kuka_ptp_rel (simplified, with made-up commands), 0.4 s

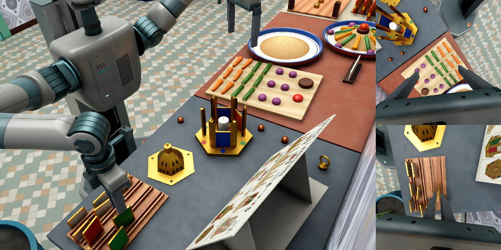R joints 131 51 -124 96 -66 87 -47, 592 -376 107, 0 0 -100, 100 -10 0, 14. L joints 151 51 -124 105 -52 98 -65, 481 339 242, 0 0 -100, -94 34 0, 128. Torso joints 486. Base. Camera 1076 -572 794, -53 52 -67, 75 66 -8

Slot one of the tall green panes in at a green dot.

R: PTP_REL {A1 -3.70, A2 1.33, A3 1.57, A4 1.75, A5 -2.88, A6 -1.64, A7 1.37}
